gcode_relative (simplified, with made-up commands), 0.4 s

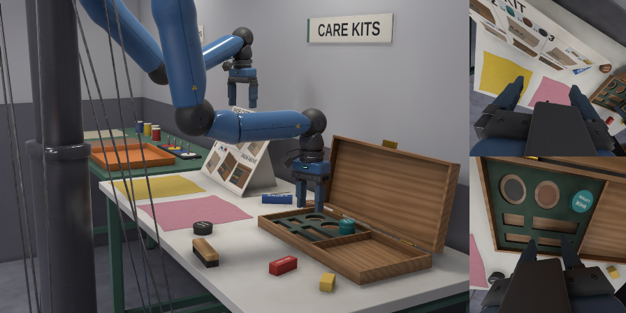R 420 -352 93, 0 0 -100, 7 -100 0, 48. L 623 138 312, 0 0 -100, 0 -100 0, 94. Base. Camera -696 -1292 525, 65 73 -20, 74 -67 0

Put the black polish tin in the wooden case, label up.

T1 G91 G1 X-60.1 Y72.1 Z2.7 A0.1 B0.0 C4.0 S48.4
